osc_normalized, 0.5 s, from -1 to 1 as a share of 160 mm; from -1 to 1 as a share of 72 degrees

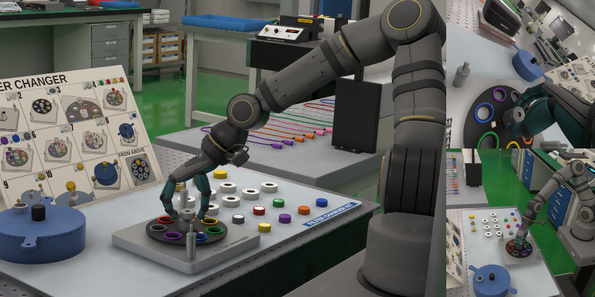R 474 33 75, -2 -2 -100, 81 59 -2, 36, tips 13 15 105, 20 63 105, 5 63 105. Base. Camera -357 995 537, 60 -76 -26, -78 -63 4

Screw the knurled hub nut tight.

[0.000, -0.006, 0.006, 0.004, 0.004, 0.832, 0.11, 0.000, 0.000, 0.000, 0.000, 0.000, 0.000, 0.000, 0.000, 0.000, 0.000, 0.000, 0.000]
